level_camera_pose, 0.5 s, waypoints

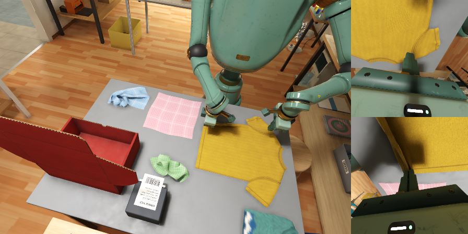R 206 746 560, 5 97 23, -23 23 -95, 2. L 474 686 497, 3 99 14, 24 -15 96, 0. Base. Camera 784, 5 79 62, 100 -6 0
R551687390505597523477523405002 L618671374503599514524485596000 B500500500

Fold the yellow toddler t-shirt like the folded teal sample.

L619676381502599511524489597015
